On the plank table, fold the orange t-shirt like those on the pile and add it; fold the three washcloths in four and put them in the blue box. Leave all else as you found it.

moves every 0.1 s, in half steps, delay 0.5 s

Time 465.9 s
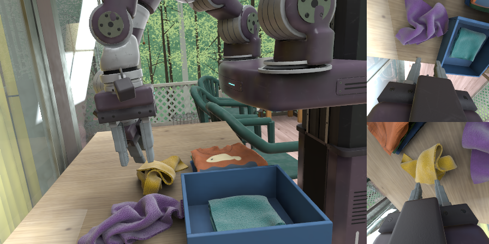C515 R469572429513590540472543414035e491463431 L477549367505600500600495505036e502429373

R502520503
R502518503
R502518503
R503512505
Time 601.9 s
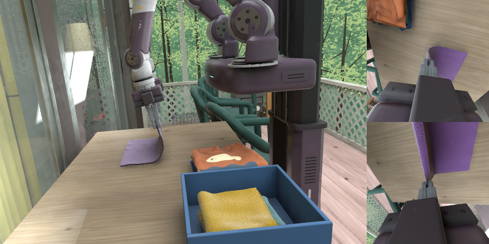C515 R470565531517599502402517491004e480442532 L474564476518598501402518491004e491446464

R475520497500500496500 L475520497502500496500
R475520497501500494500 L474520495500498496500
R475520497 L475520497500500496500
R475522497501500497500 L475522497501500497500
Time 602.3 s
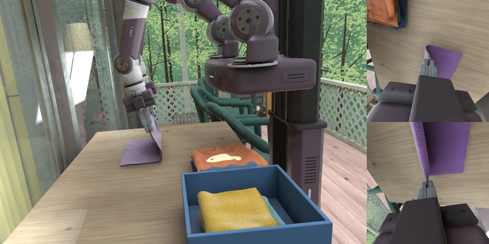C515 R463568530520598502402520492004e476446531 L468567475521598501403521491004e486450463

R477522498500500496500 L476522496501500497500
R480522498 L479524496501500497500
R480524498501500497500 L482524497501500497500
R480524498501500497500 L482524497501500497500
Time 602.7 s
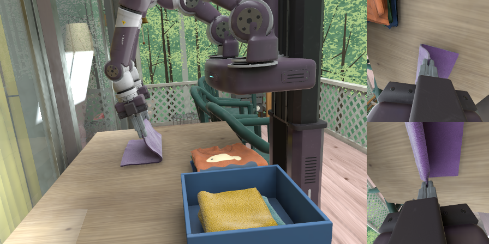C515 R457572530524597502403524492004e472453531 L462571474524597502403525491004e482457462

R480522498501500497500 L481524495501500497500
R482524497 L482524497
R485526498501500497500 L485526498499500498500
R486528499 L489528497
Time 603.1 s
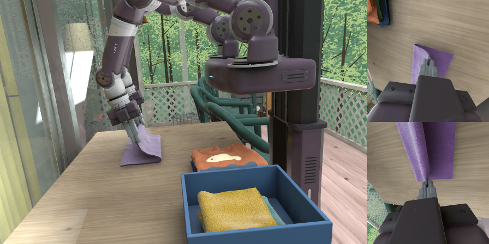C515 R452577529527596503404527492004e468459530 L456576474527596502404527491004e478464461

R488528500 L489530497501500497500
R490526499501500497500 L489528497
R494516499 L494518499
L500506500
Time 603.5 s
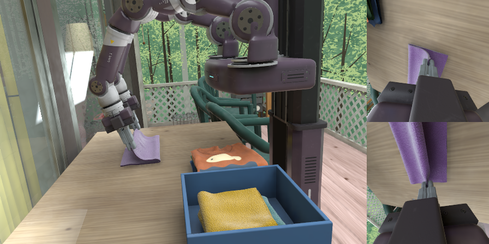C515 R447582529529596503405529492004e465466530 L451581473529596503405529491004e475471461

R503502501
hold
hold
R493504500499500503500 L494506499499500503500
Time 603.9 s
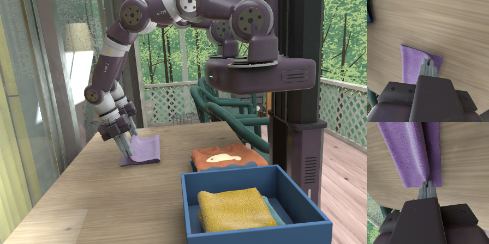C515 R444588529531595503405531492004e463474530 L449587473531595503405531492004e473479460

R487508498500500507500 L487508498500500504500
R485510498498498508500 L485510498500500507500
R485510498497498507510 L486510499500500507510
R490508499499500506506 L493508500499500506506
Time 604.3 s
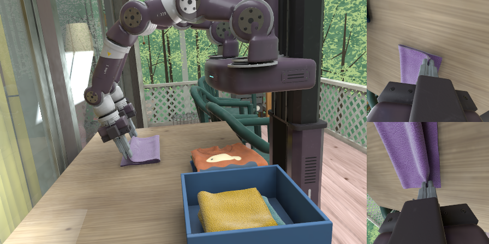C515 R444588529531595503405531492004e463475530 L448588473531595503405531492004e473480460

R497502499500500504516 L497502499500500504506
R502500499500500504500 L499500498499500503500
R502500499499500503510 L502500499499500503509
R500500500499500503500 L500500500499500503500
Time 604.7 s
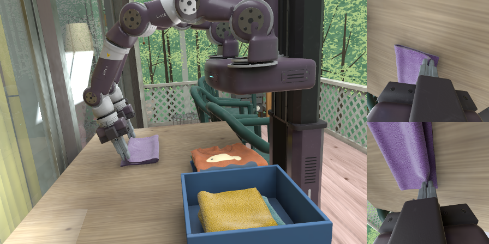C515 R441590528527596503404527491004e463476530 L446589473528596503404528492004e473481460

R498500501500500504500 L498500501500500504500
R493502500500500507500 L492502498499500510500
R485502498498500513500 L486502497498500513500
R482504497499500514500 L483504499498500513500
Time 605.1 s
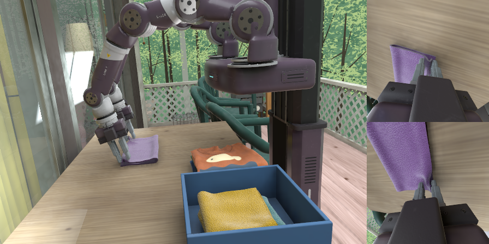C515 R440590528524597502403524491020e463476530 L444590473525597502404525491020e473481460

R482504497498500513500 L481504500498500513500
R483504499499500510500 L482504497500500512500
R483502499500500507500 L483502496499500510500
R485502498500500507500 L485502498
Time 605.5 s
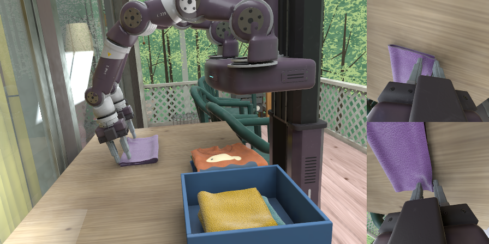C515 R438591528521598502403521491030e463475530 L443590473521598502403521491029e473480461

R485502498500500507500 L483502499499500506500
R485502498500500507500 L485502498500500507500
R485500498500500507500 L485502498500500507500
R492500498
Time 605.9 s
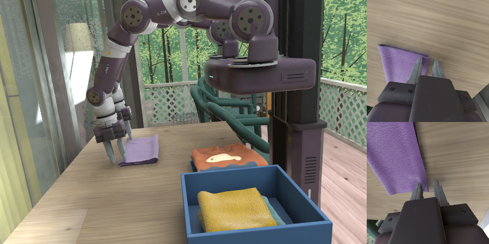C515 R434591528512599501401512491030e463474530 L439590472512599501401512491029e473479461

hold
hold
R502482503498506501500 L502480499499506503500
R501462506499512503500 L501462497500512504500
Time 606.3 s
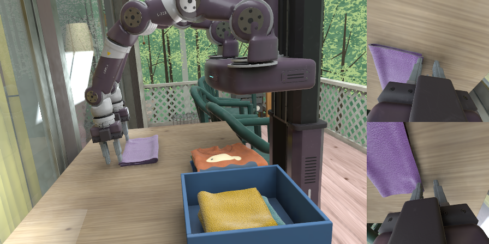C515 R430591527507600501401507491030e463475530 L435590472507600501401507491029e473480460

R502454508499512503500 L501454494500512504500
R504458507501512502503 L505456490501512502503
R509472506500520500500 L513460475501520502500
R515484505497528499500 L523466458500526500504
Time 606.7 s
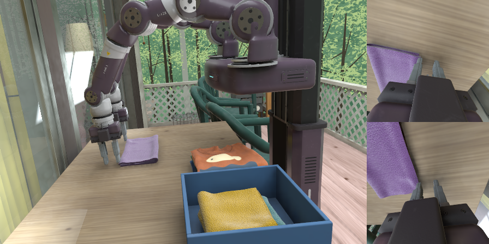C515 R429591527505600501401505491030e463475530 L434591472506600501401506491029e473480460

R520490506497530499500 L528470450500530500500
R520490506497530499504 L530470449500532500503
R520490506497530499500 L530470449500530500500
R519490505497530499500 L529468452500530500500
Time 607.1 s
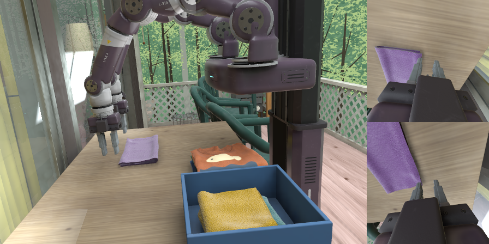C515 R429582529503600500400503500033e465466531 L434581471503600501400503500031e475471459

R519490505497530499500 L531468451500530500500
R522492505497530499505 L530470449501530502505
R519490505496530500500 L530470449500530500500
R522490505497530499500 L528468450498530501500
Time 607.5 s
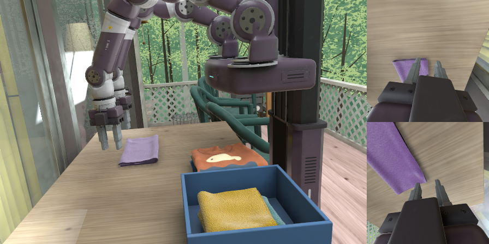C515 R433579530503600497402503521037e467462533 L439574461502600500402502522038e478460453

R520490506497530499500 L529468452498530501500
R519492505497530499500 L529472452500532500503
R517498501496530498500 L527480453500530500500
R516506499495530496503 L524488455500528500500
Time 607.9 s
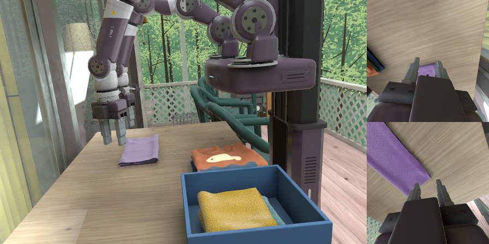C515 R436577531502600494410504543042e469458535 L445567450500600501410500543043e482451446

R516508499497530495500 L521492454500530500500
R517508497497528495500e493500504 L522494456499530498500e508496483
R517508497497528495500 L522494456499530498500
R515510498497528495500 L522494456500528500503
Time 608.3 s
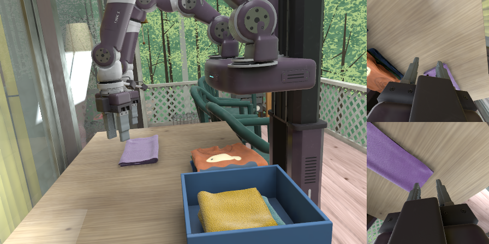C515 R441575533500600492422506563042e471455537 L451560439499600500423499563046e488444440

R517510497495530496500 L522492456500528500500
R517508497495530496500 L520492457498530501500
R516508499497528495500 L521494459498530501500
R516510499497528495500 L523494458499528498500
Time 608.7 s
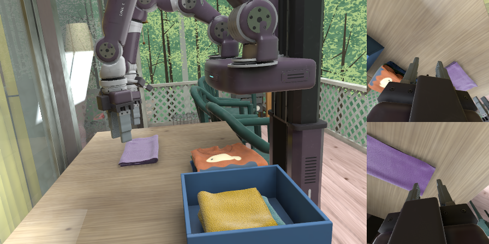C515 R444576532502599489439510578045e471455538 L456558429499600500439499579046e491441433

R515510498498528497500 L522492456499528498500
R515508498496528498500 L522492456500530500503
R517508497495530496500 L522494456500530500500
R515508498497528495500 L520494460500526500500
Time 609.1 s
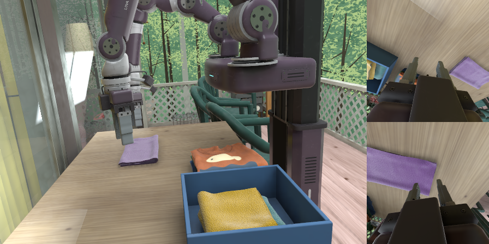C515 R447578532502599485458514590045e470455539 L460556419499600501458499591049e494439427

R509506499498516497500 L513496475498516501500
R504502500
hold
hold
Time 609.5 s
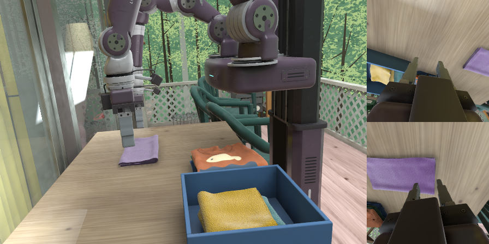C515 R450580531502598483479517596045e471456540 L464554410499600501479499598052e498437422

hold
hold
R501514502
R501526502
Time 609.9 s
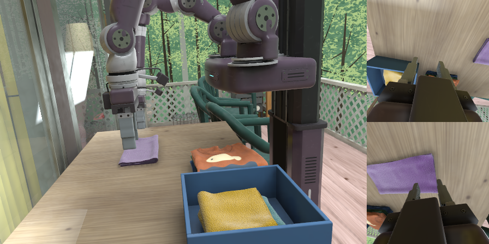C515 R452580531502598481492519598045e471457541 L467553404499600500492500600052e500436419

R501530502501500502500
R501528502
R502522499
R500518500
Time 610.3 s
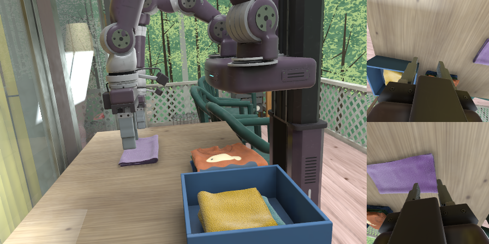C515 R452581531502598481492519598045e471457541 L467553404499600500492500600052e500436419

R501516502
R501516502
R500516500
R500514500
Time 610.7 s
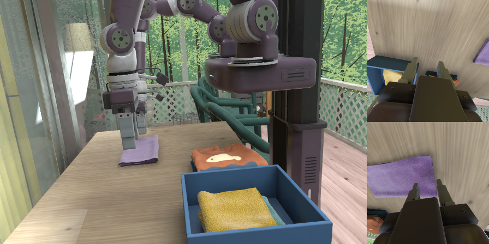C515 R452587531501598481492519598045e470462541 L467553404499600500492500600052e500436419

hold
R503504501
hold
hold
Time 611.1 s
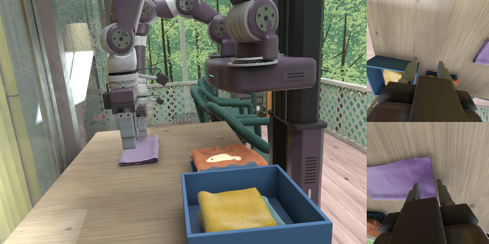C515 R452590531501598481492519598045e469466541 L467553404499600500492500600052e500436419

hold
R502502499
R502504499
R500506500
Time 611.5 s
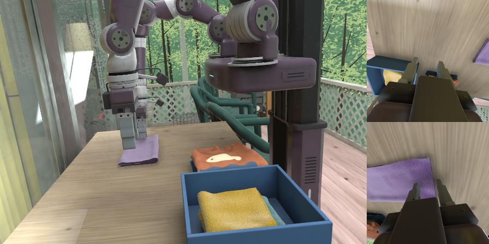C515 R452592531501598481491519598045e469468541 L467553404499600500492500600052e500436419

R501506502
hold
R502504499
R502506499
R502506499500500500493
hold
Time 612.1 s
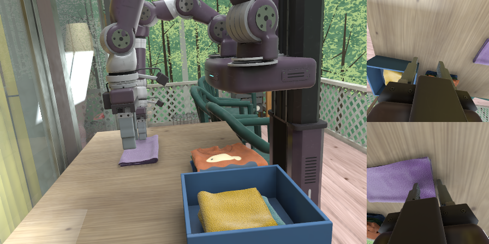C515 R452592531501598481492519598045e468468541 L467553404499600500492500600052e500436419

R501502497500500500488
R501502494
R501502494500500500482
R501502494
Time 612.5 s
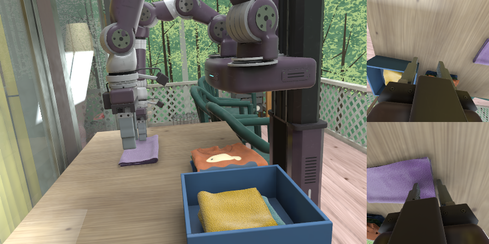C515 R452593531501598481492519598045e468469541 L467553404499600500492500600052e500436419

R501502494500500500493
R502504496
R502504496500500500495
R501504494
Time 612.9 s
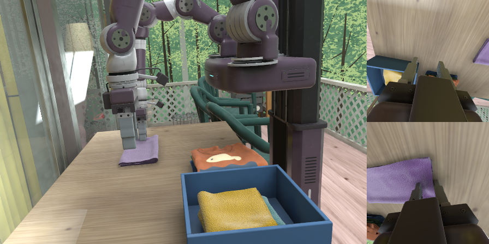C515 R452593530501598481492519598027e468469541 L467553404499600500492500600052e500436419

R501504494500500500494
R502504496
R502506496500500500494
R503506493
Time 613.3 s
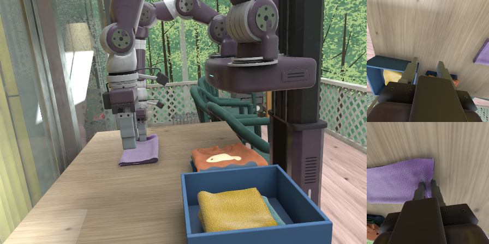C515 R452594529501598481492519598016e468469540 L467553404499600500492500600052e500436419

R503506493500500500495
R503506493500500500495
hold
R502506496
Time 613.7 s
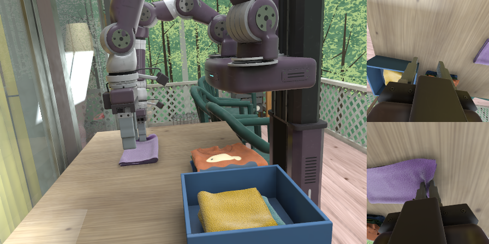C515 R452593528501598481491519598009e468469539 L467553404499600500492500600052e500436419

R503506498
hold
hold
hold
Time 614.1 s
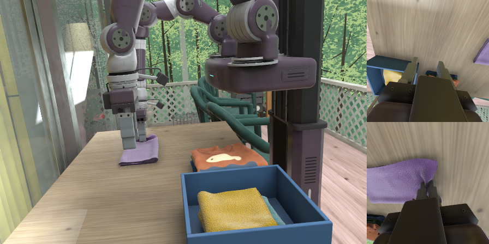C515 R452593527501598481491519598009e468469538 L467553404499600500492500600052e500436419

R503496501
R504490500
R504488500
R503484501501500497500
R502480499
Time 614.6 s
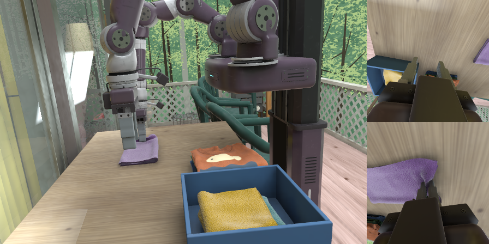C515 R452593527501598481491519598009e469469538 L467553404499600500492500600052e500436419

R502478496
R502476496
R502474496
R501474494
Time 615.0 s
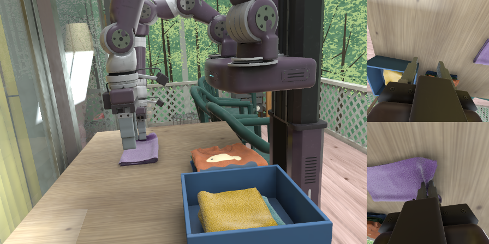C515 R453591527501598481492519598008e469467538 L467553404499600500492500600052e500436419

R504476495
R502476492
R503478489503500498500
R503480486
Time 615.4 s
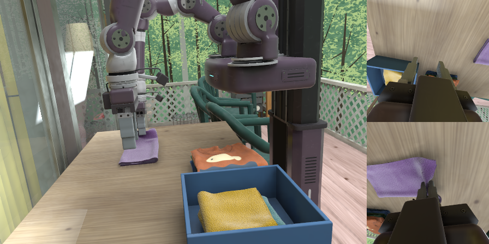C515 R453585526502598481492519598008e469462537 L467553404499600500492500600052e500436419

R503480486502500496500
R503478486504500495500
R504480488
R502490492502500499500
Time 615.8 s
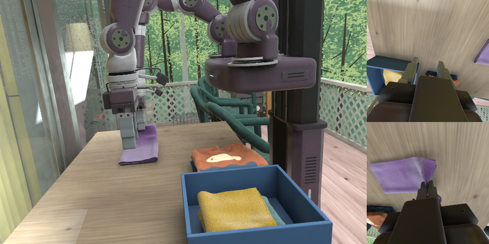C515 R453579525502598482492518598008e471457536 L467553404499600500492500600052e500436419

hold
hold
hold
R503492489504498500500
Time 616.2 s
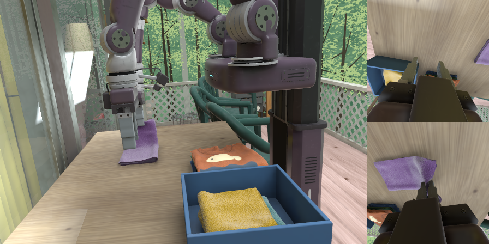C515 R453574522505599485492516598008e472452532 L467553404499600500492500600052e500436419

R504484479509498499500
R504480476509500499500
R504480476509500499500
R504482479512498500500
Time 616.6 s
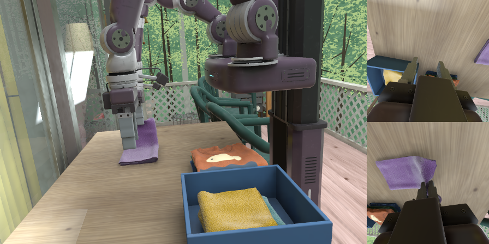C515 R453574521505599485492516598008e472451531 L467553404499600500492500600052e500436419

R502482477512498500500
R505488474511500498500
R504492469512500500500
R504496469512500500500
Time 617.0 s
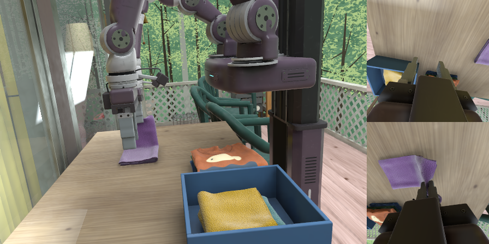C515 R453570516505599490492510599008e473448527 L467553404499600500492500600052e500436419

R504496469512500500500
R503496467512500500500
R506496468513500499500
R504502469514498501500
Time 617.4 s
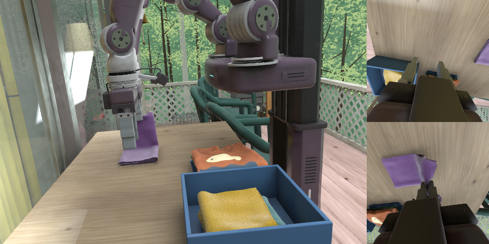C515 R454566511506600498491502600008e476445520 L467553404499600500492500600052e500436419

R503508470513498502500
R504510472511500503500
R505510474511500503500
R504510472513500502500
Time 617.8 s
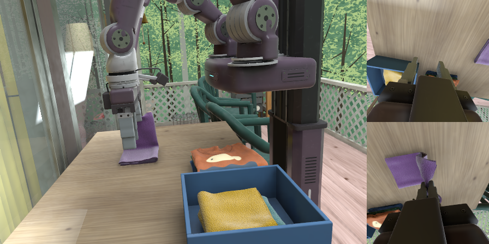C515 R454565503506600507491493599008e478445512 L467553404499600500492500600052e500436419

R504510472513500502500
R503512475510498501500
R504516479508498502500
R504518479509500504500
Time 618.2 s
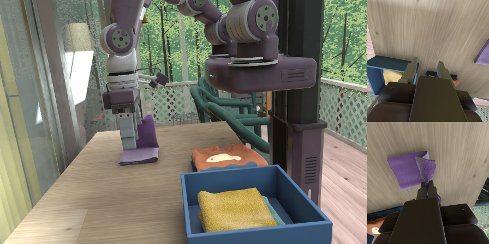C515 R455566497505598517491484598008e480448504 L467553404499600500492500600052e500436419

R503518482509500504500
R503518482508500502500
R503518482508498502500
R503520482508498505500
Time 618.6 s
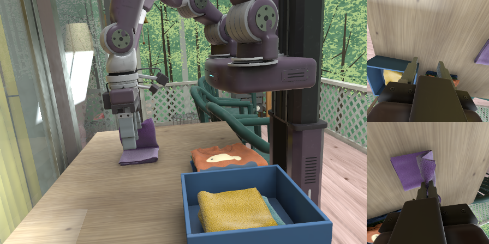C515 R455569491505597525490475596008e481452496 L467553404499600500492500600052e500436419

R504520483507500507500
R503520486507500507500
R503522486507498507500
R502520487507498507500
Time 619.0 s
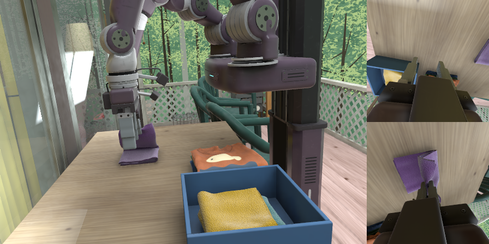C515 R456573486503595532491469595008e482457491 L467553404499600500492500600052e500436419

R502520487507498507500
R502524487507498507500
R502526487508498509500
R502526487508498509500
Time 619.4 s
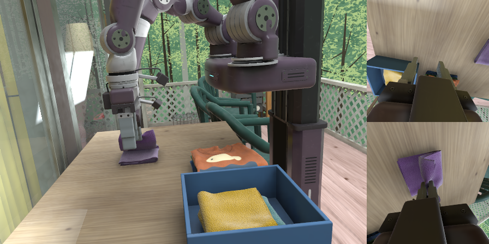C515 R456577483499593537492463593008e483463486 L467553404499600500492500600052e500436419

R503524489507498507500
R503516493505500504500
hold
hold
